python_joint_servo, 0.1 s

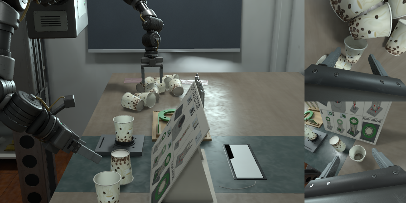R joints 22 97 -118 81 54 33 -101, 217 -669 186, 65 36 -67, 50 -87 2, 92. L joints 79 48 -123 106 -42 -10 54, 424 304 91, 1 -21 -98, 100 4 0, 79. Torso joints 844. Base. Camera 352 -1556 625, 4 94 -33, 100 -4 -1
right.servo_j([0.391, 1.693, -2.055, 1.421, 0.947, 0.569, -1.767])
right.gripper.move(0.092)
left.servo_j([1.386, 0.846, -2.139, 1.847, -0.732, -0.176, 0.935])
left.gripper.move(0.079)
torso.move(0.844)
base.move(0.000, 0.000, 0.000)

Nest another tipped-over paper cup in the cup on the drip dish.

right.servo_j([0.391, 1.693, -2.054, 1.422, 0.946, 0.569, -1.768])
left.servo_j([1.349, 0.830, -2.135, 1.818, -0.708, -0.190, 0.936])
